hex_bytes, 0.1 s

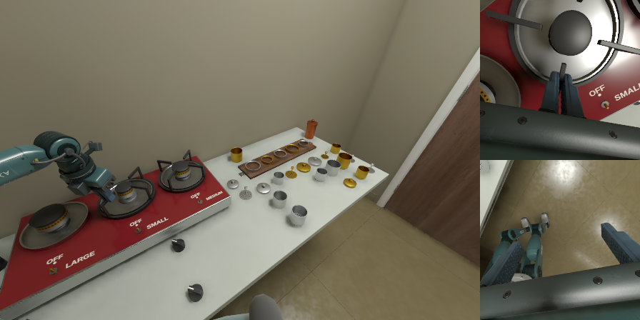R 433 183 197, 0 100 0, 99 0 -11, 110. L -400 439 391, 3 99 17, 98 0 -19, 5. Base. Camera 567, 0 60 80, 100 0 0

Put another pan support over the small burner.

8008008008008008000007FF80080A8007F8800DC2800800800
